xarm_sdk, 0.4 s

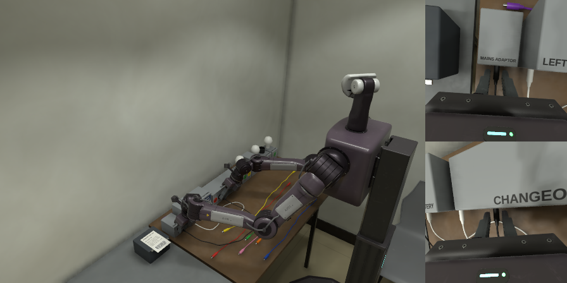R 615 108 49, 34 37 -87, 1 -92 -39, 22. L 614 421 50, 35 0 -94, 0 -100 0, 22. Base. Camera -243 1229 1132, 56 -68 -47, -77 -64 -1
right.set_servo_cartesian([615.5, 107.9, 49.3, -155.7, -18.4, -7.7])
right.set_gripper_position(172)
left.set_servo_cartesian([614.4, 421.5, 50.4, -179.8, -20.4, 0.2])
left.set_gripper_position(171)
base.move(0.0, 0.0, 0.0)

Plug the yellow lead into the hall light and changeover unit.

right.set_servo_cartesian([596.5, 65.0, 84.4, -156.9, -18.4, -12.5])
left.set_servo_cartesian([601.1, 417.9, 81.1, -179.9, -20.3, 1.4])
base.move(0.1, 0.0, 0.0)
